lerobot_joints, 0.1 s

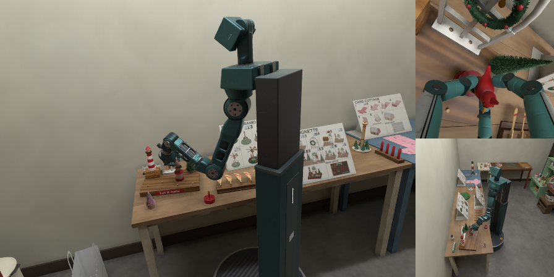R joints -23 16 115 -17 -95 138, 501 44 144, 21 -59 -78, -73 -62 27, 26, tips 0 -20 152, 18 10 152, -19 11 152. Torso joints 619. Base. Camera -535 863 783, 64 -68 -36, -75 -65 -10
{"j1.pos": -23.1, "j2.pos": 16.2, "j3.pos": 115.3, "j4.pos": -17.4, "j5.pos": -95.2, "j6.pos": 137.9, "grip.pos": 17, "thumb_x.pos": 0.0, "thumb_y.pos": -20.4, "thumb_z.pos": 152.1, "index_x.pos": 18.0, "index_y.pos": 10.4, "index_z.pos": 152.0, "middle_x.pos": -19.2, "middle_y.pos": 11.1, "middle_z.pos": 151.6, "t1.pos": 618.7, "forward.pos": 0.0, "left.pos": 0.0, "turn_left.pos": 0.0}

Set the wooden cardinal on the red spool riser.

{"j1.pos": -23.1, "j2.pos": 15.7, "j3.pos": 114.6, "j4.pos": -17.4, "j5.pos": -94.0, "j6.pos": 138.3, "grip.pos": 7, "thumb_x.pos": 0.0, "thumb_y.pos": -8.0, "thumb_z.pos": 146.7, "index_x.pos": 2.7, "index_y.pos": 1.5, "index_z.pos": 144.5, "middle_x.pos": -4.0, "middle_y.pos": 2.2, "middle_z.pos": 144.4, "t1.pos": 618.7, "forward.pos": 0.0, "left.pos": 0.0, "turn_left.pos": 0.0}
